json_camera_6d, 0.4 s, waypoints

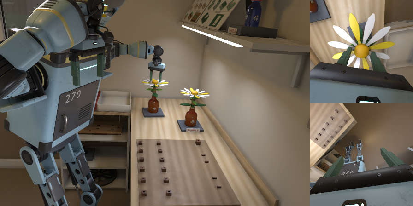R -206 -82 753, -7 93 36, -38 31 -87, 110. L 4 -166 1715, -9 93 37, -95 -19 25, 56. Base. Camera 733, 7 -93 -36
{"right": {"position": [-0.206, -0.082, 0.753], "rotation": [0.921, 0.202, -0.334, -0.384, 0.311, -0.869], "gripper": 0.110}, "left": {"position": [0.004, -0.166, 1.715], "rotation": [-0.305, 0.325, -0.895, -0.949, -0.188, 0.255], "gripper": 0.056}, "base": [0.000, 0.000, 0.000]}

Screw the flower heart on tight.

{"right": {"position": [-0.206, -0.083, 0.752], "rotation": [0.921, 0.203, -0.334, -0.384, 0.310, -0.870], "gripper": 0.110}, "left": {"position": [-0.023, -0.196, 1.661], "rotation": [-0.305, 0.323, -0.896, -0.948, -0.189, 0.254], "gripper": 0.056}, "base": [0.000, 0.000, 0.000]}
